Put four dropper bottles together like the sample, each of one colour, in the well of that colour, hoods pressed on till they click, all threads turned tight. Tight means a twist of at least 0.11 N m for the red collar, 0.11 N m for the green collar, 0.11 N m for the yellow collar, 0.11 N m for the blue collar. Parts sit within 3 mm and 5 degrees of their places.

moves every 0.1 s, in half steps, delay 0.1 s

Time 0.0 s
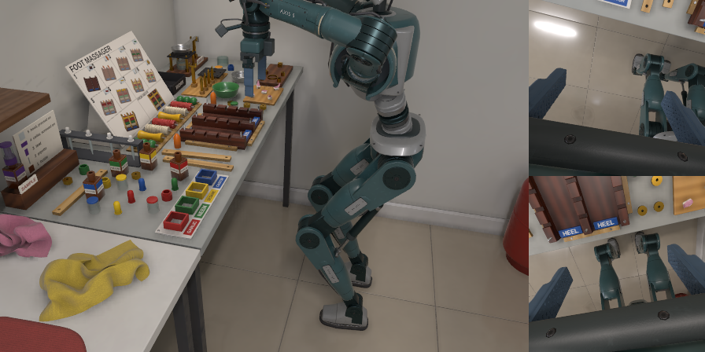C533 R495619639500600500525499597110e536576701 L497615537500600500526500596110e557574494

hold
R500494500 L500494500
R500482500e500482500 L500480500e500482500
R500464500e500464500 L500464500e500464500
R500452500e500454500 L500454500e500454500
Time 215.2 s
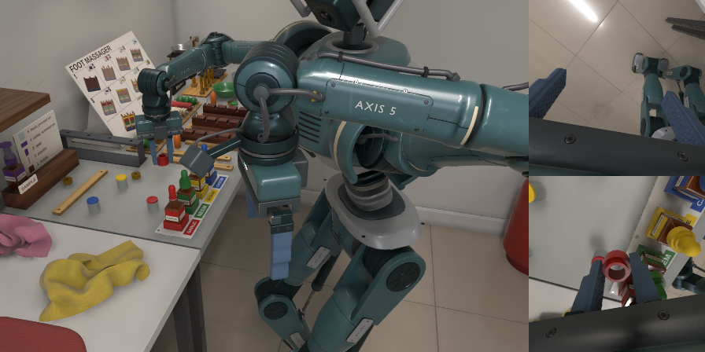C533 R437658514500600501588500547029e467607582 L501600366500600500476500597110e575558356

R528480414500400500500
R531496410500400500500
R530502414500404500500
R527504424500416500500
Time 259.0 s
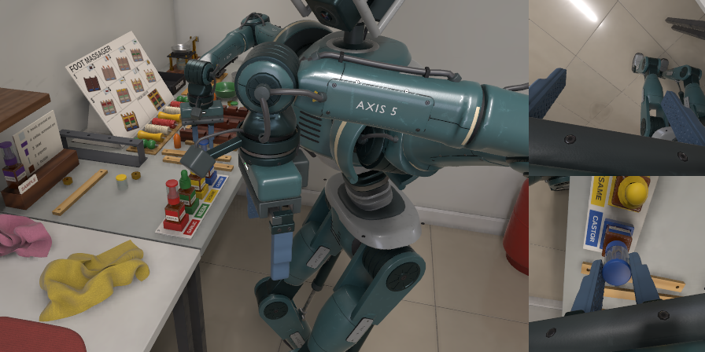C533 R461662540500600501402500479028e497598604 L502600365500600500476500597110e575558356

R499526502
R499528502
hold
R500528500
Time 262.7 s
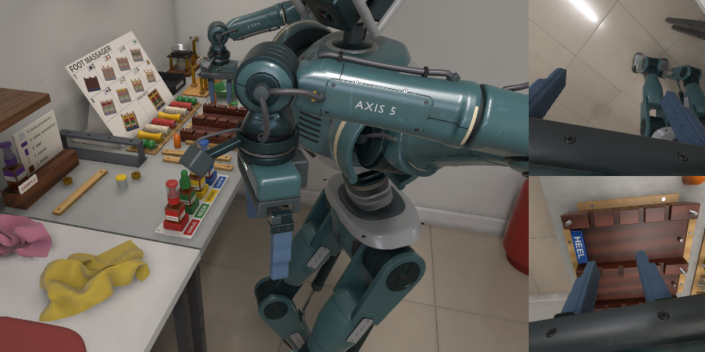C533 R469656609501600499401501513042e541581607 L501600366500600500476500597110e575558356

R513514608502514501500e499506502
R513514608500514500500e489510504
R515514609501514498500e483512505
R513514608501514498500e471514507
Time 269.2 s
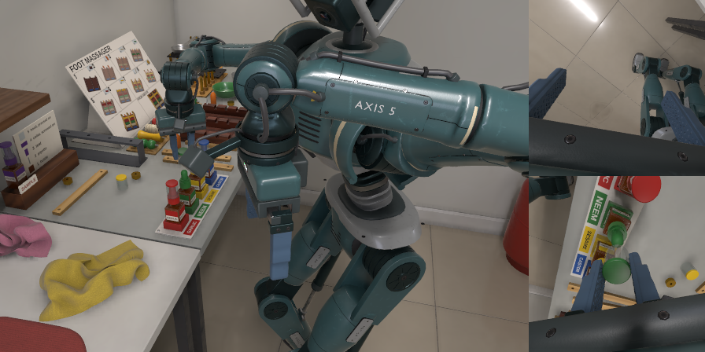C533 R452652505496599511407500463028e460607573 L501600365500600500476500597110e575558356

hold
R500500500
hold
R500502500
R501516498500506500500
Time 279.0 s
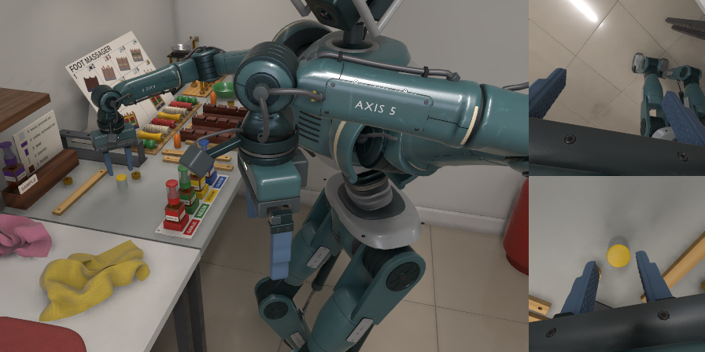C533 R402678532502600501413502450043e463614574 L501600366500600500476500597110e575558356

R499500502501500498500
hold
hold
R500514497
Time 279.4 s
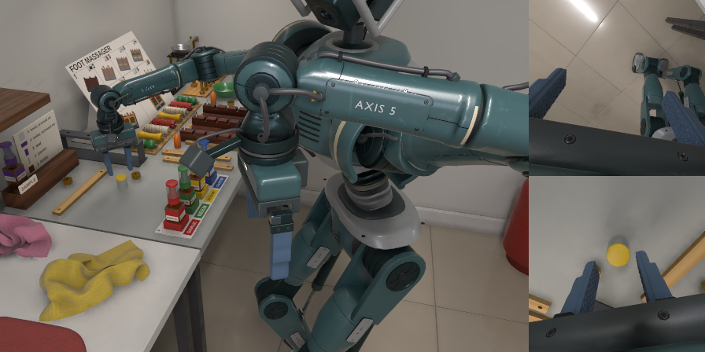C533 R402678532502600501413502450043e463614573 L501600366500600500476500597110e575558356

R500528497
R500538497
R500538500
R500526500
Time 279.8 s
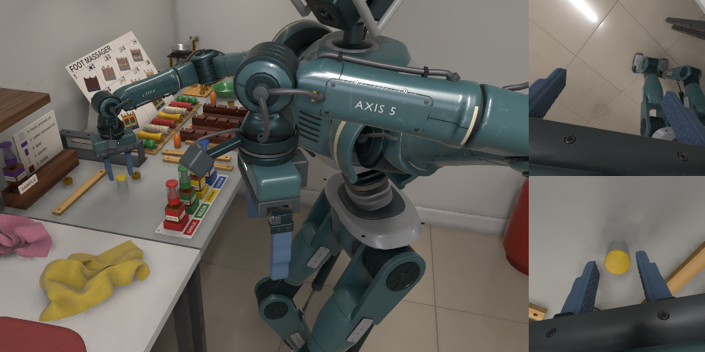C533 R402684532502600501413503450043e462617572 L501600366500600500476500597110e575558356

R500514500
hold
R500502500
R500500500499500502480
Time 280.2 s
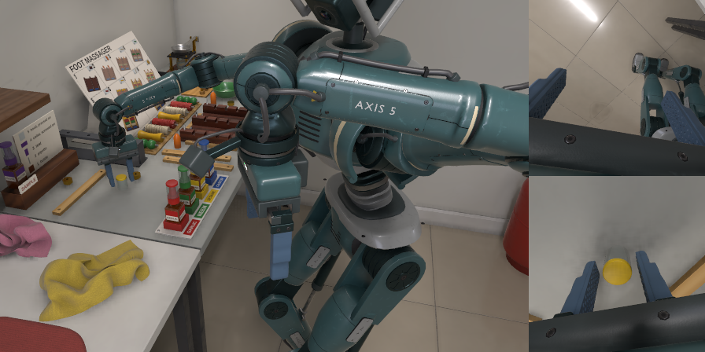C533 R402686532502600501413503450043e462618571 L501600366500600500476500597110e575558356

hold
R500500500500500500500
hold
R500498500
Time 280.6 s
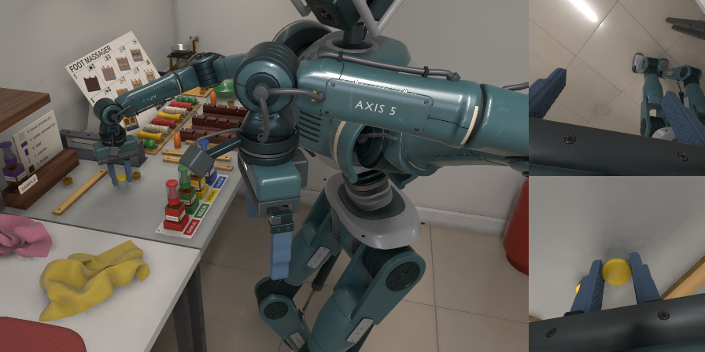C533 R402687532502600501413502450029e463618572 L501600366500600500476500597110e575558356

R500488500
R500474500500500500494
R500452500
R500430500
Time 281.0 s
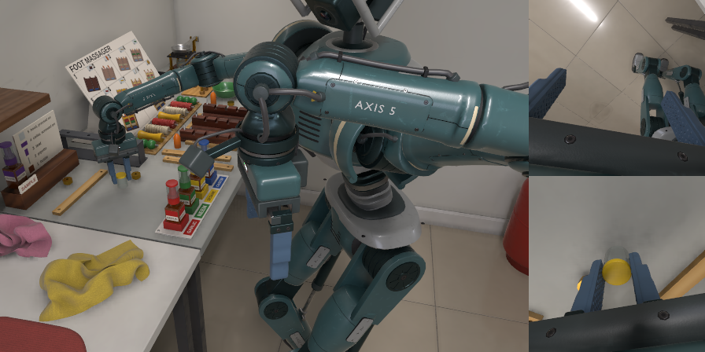C533 R402683532502600501413502450029e463616573 L501600366500600500476500597110e575558356

R500412500e497460513
R501404498502500501500
R508410499
R520422498502500501500
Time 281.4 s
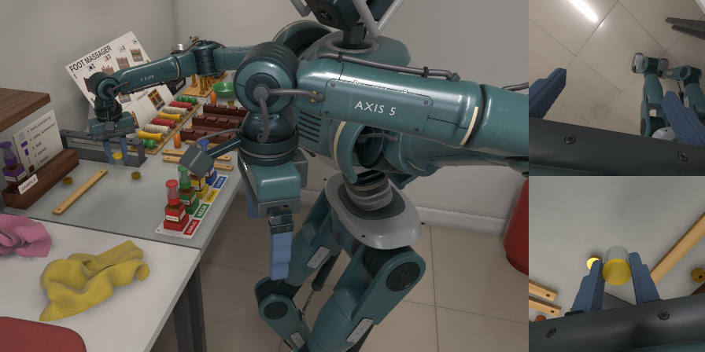C533 R402664531501600501413501450029e462608576 L501600366500600500476500597110e575558356

R546442493503500503500
R572458486503500503500
R591478483504500501500
R597492481504500501500
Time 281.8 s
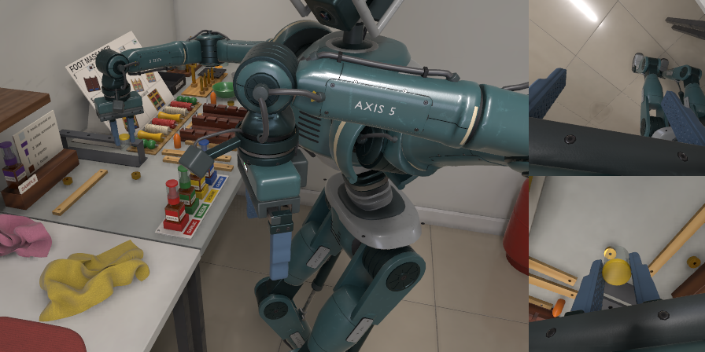C533 R414652530498600504413500450029e467604583 L501600366500600500476500597110e575558356

R600500480504500501500
R602502482503500500500
R603504480503500500500
R600506480504500501500
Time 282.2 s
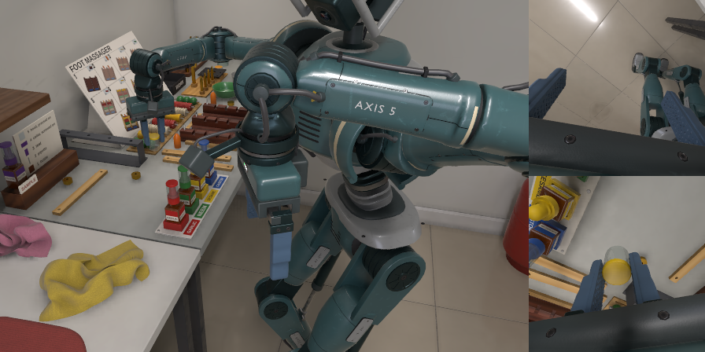C533 R435651526497600507413500450029e473604588 L501600366500600500476500597110e575558356

R592504481504500501500
R579504484503500500500
R554508490
R531510494500500500500
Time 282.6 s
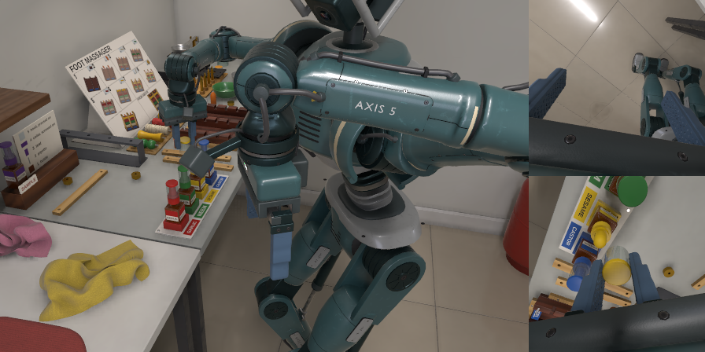C533 R454652522495599509413500450029e474605590 L501600366500600500476500597110e575558356

Re500496500
R504502498
hold
hold
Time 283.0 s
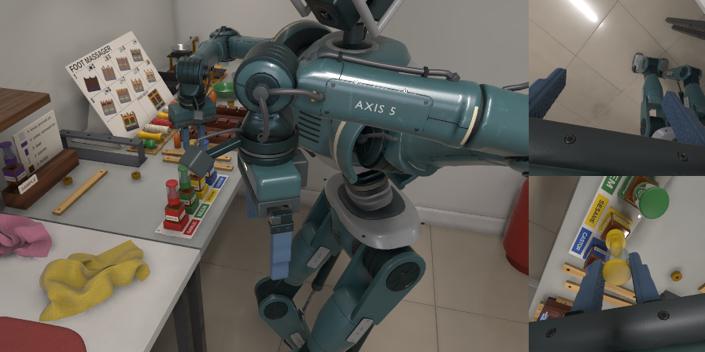C533 R456653522495599509413500450029e474605590 L501600366500600500476500597110e575558356

R500518500500508500500
R501532498500516500500
R500536497500518500500
R498530499500514500500
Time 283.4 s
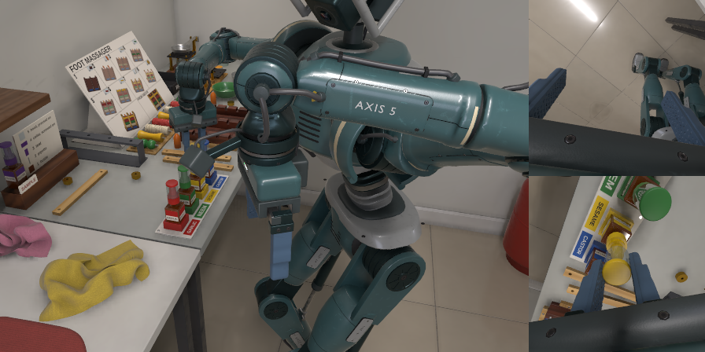C533 R457657522496599510410500457029e474607589 L501600366500600500476500597110e575558356

R500520500500508500500
R502512501500502500500
R499506502500486500500
R497502503500472500500
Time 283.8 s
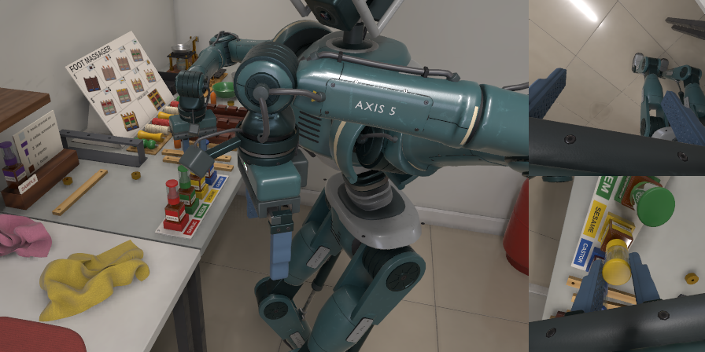C533 R456661522496599510408500461029e475608590 L501600366500600500476500597110e575558356

R497502503500466500500
R499504504498470499500
R499502502496494499500
R500500500496520499500
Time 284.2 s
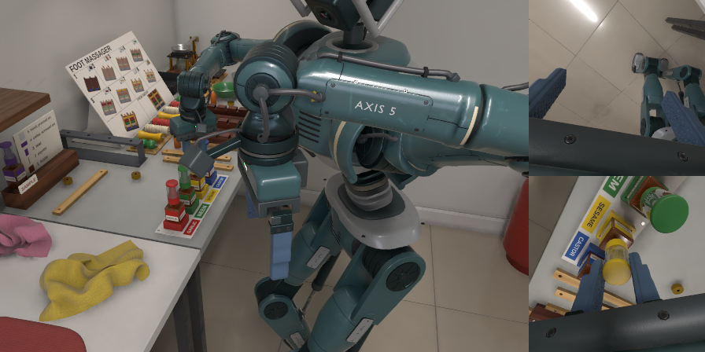C533 R456662522495600508418501442029e476607591 L501600366500600500476500597110e575558356

R500500500497532497500
R500500500495530496500
R500500500495506496500
R499502502494480498500
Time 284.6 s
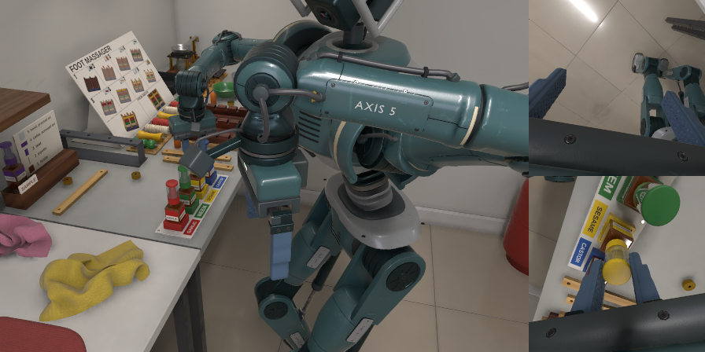C533 R456662522498600506409501459029e477608592 L501600366500600500476500597110e575558356

R500502500494468498500
R500504500493468497500
R500504500495480496500
R500502500498492499500
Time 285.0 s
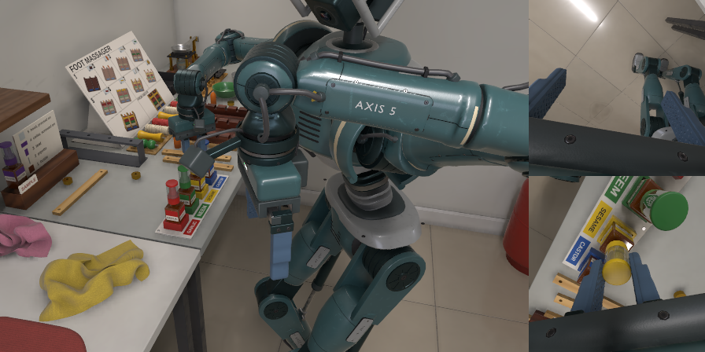C533 R456662522500600501420501441029e479607593 L501600366500600500476500597110e575558356

hold
hold
R500506500500500500490
R500510500
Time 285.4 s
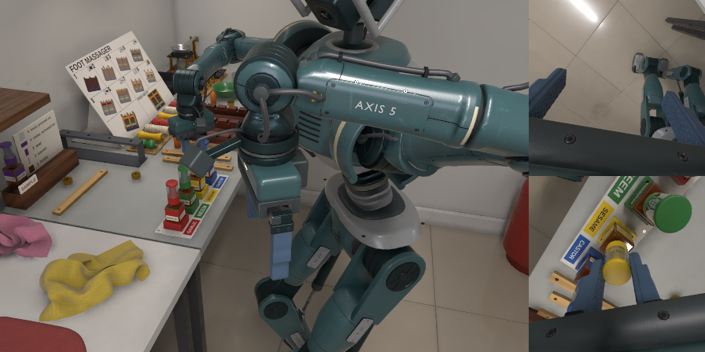C533 R456662522500600501421501439029e479607593 L501600366500600500476500597110e575558356

R500516500
R500522500
R500526500
R500528500
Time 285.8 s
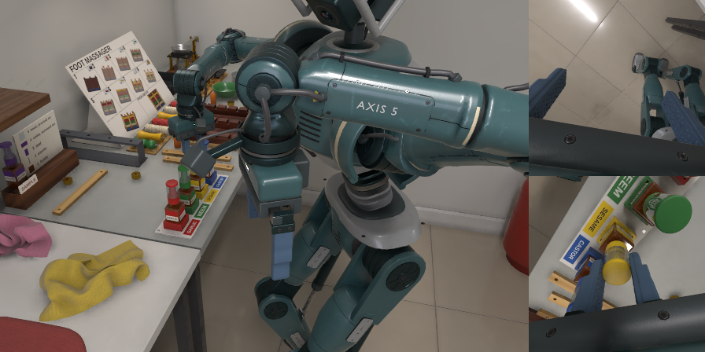C533 R456663522500600501421500439028e479607593 L502600366500600500476500597110e575558356

R500528500
R500530500
hold
R500532500
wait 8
R499502502
R500500500500500500514
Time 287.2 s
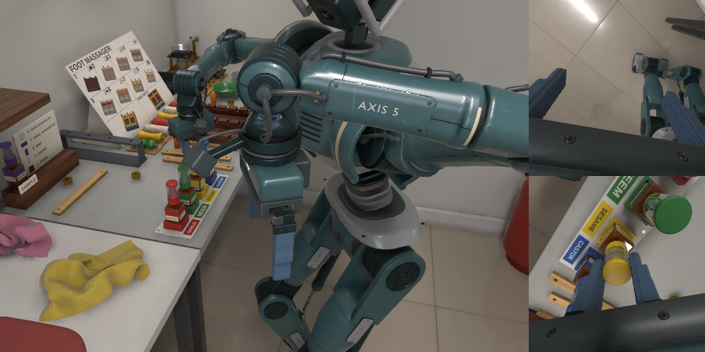C533 R456663522500600501421500439028e479607593 L502600365500600500476500597110e575558356

R500500500500500500500
hold
hold
R500500500
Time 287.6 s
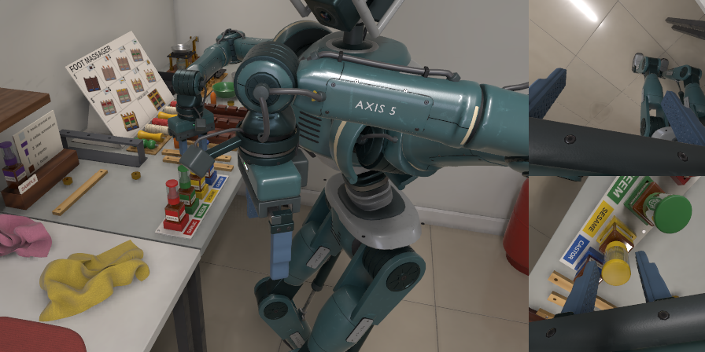C533 R456663522500600501421500439042e479607593 L502600366500600500476500597110e575558356

R500490500
R502474501
R502450501
R504430498
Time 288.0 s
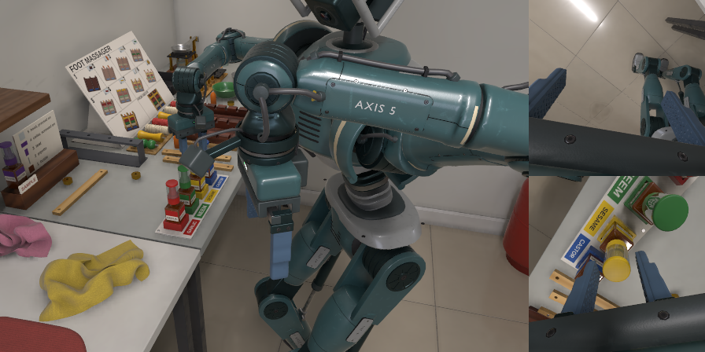C533 R456659522500600501421500439042e479605594 L501600366500600500476500597110e575558356

R521420493
R543418488
R554428484
R557442484
